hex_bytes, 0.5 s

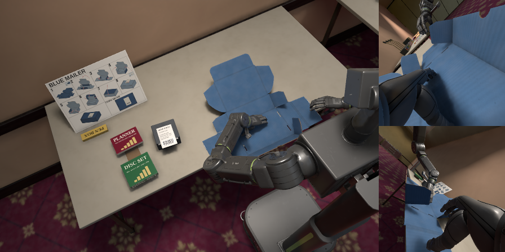R 515 1279 783, -56 83 7, -82 -56 10, 62, tips 13 2 104, 18 77 105, 3 77 105, -11 77 103, -23 78 91. L 214 1354 735, 1 100 2, -88 2 -48, 81, tips 13 32 88, 18 -110 89, 2 -112 90, -11 -111 87, -26 -105 71. Base. Camera 2112, -8 87 49, 100 9 0

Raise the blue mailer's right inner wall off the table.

8107EA7EF7DF7E08203958008008008008008008008008008008008008008008008047FF7FE80080080000080C7F481580080080080C80F802800800800800800800800800800
